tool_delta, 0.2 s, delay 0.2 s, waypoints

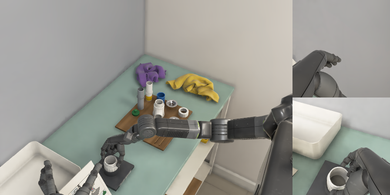R -126 1062 810, -24 88 -40, -86 0 52, 37, tips 15 11 124, 15 84 126, 6 43 74, -10 40 66, -21 39 59. L -161 621 452, 2 -17 98, 100 1 -2, 96, tips 15 12 123, 21 -106 124, 4 -106 125, -13 -107 122, -28 -104 102. Base. Camera 1142, 1 66 75, 100 -2 0

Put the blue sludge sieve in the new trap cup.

R477502451500500500494t500502500i500496500m500500501r500500501l500500500 L500500500500500500500 B500501500
